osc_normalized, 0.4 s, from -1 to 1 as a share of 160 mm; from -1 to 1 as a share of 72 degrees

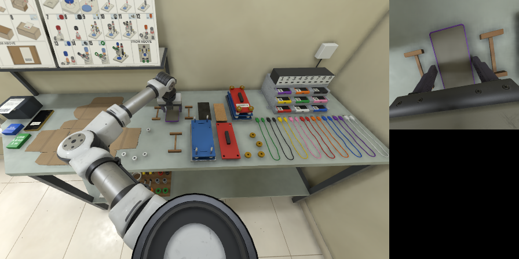R 838 122 31, 31 1 -95, 3 -100 0, 79. Base. Head 0 50. Camera 247 0 569, 64 0 -77, 0 -100 0

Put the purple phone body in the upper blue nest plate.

[-0.002, 0.002, -0.005, 0.000, 0.000, 0.000, -0.17, 0.000, 0.000, 0.000, 0.000, 0.000]
